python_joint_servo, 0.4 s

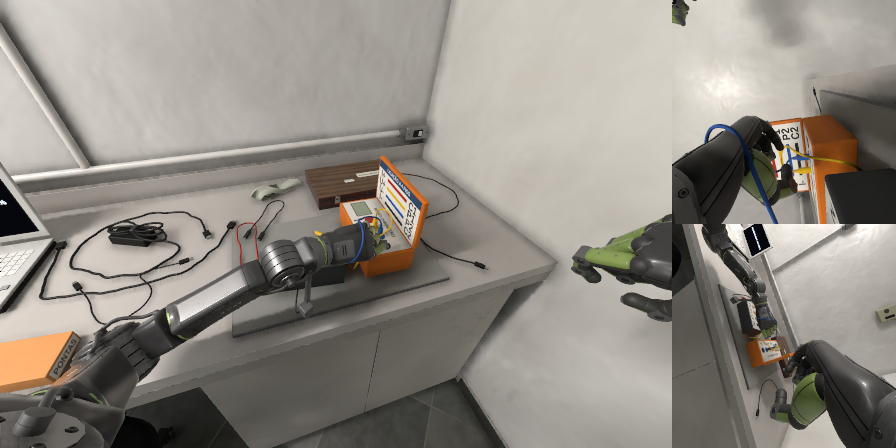R joints 47 46 2 132 -90 94 161, 386 -198 1191, 47 12 -87, 25 93 27, 14, tips 17 27 106, 17 68 108, 6 44 74, -10 40 66, -21 39 60. L joints 29 41 -36 117 -148 33 137, 555 114 1026, 90 -1 -43, -11 96 -25, 12, tips 17 -28 107, 17 -66 108, 7 -43 74, -10 -41 66, -22 -39 60. Torso joints 459. Base. Camera 104 28 1439, 74 26 -63, 33 -94 0
right.servo_j([0.815, 0.809, 0.035, 2.300, -1.566, 1.641, 2.803])
right.gripper.move(0.014)
right.move_thumb(0.017, 0.027, 0.106)
right.move_index(0.017, 0.068, 0.108)
right.move_middle(0.006, 0.044, 0.074)
right.move_ring(-0.010, 0.040, 0.066)
right.move_little(-0.021, 0.039, 0.060)
left.servo_j([0.504, 0.716, -0.635, 2.044, -2.575, 0.573, 2.398])
left.gripper.move(0.012)
left.move_thumb(0.017, -0.028, 0.107)
left.move_index(0.017, -0.066, 0.108)
left.move_middle(0.007, -0.043, 0.074)
left.move_ring(-0.010, -0.041, 0.066)
left.move_little(-0.022, -0.039, 0.060)
torso.move(0.459)
base.move(0.000, 0.000, 0.000)

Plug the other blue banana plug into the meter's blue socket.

right.servo_j([0.818, 0.811, 0.037, 2.303, -1.562, 1.643, 2.807])
right.move_thumb(0.017, 0.026, 0.107)
right.move_index(0.017, 0.067, 0.107)
right.move_middle(0.006, 0.044, 0.073)
right.move_ring(-0.010, 0.040, 0.065)
left.servo_j([0.386, 0.718, -0.540, 2.170, -2.611, 0.633, 2.403])
left.gripper.move(0.011)
left.move_thumb(0.017, -0.029, 0.107)
left.move_middle(0.006, -0.043, 0.074)
left.move_ring(-0.010, -0.041, 0.065)
left.move_little(-0.021, -0.039, 0.060)
torso.move(0.458)
